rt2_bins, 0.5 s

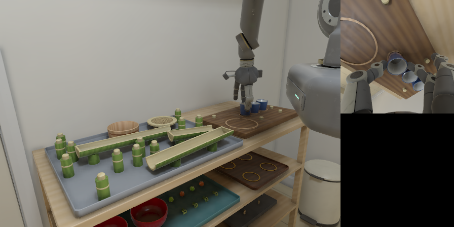R 262 -560 85, -2 -14 -99, 24 -96 14, 49, tips 0 -37 175, 30 96 176, 0 35 178, -30 95 177. Base. Camera 240 514 355, 33 -90 -29, -94 -33 -4

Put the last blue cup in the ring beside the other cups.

0 128 128 120 128 128 128 198 128 128 128 128 128 128 128 128 128 128 128 128 128 128 128
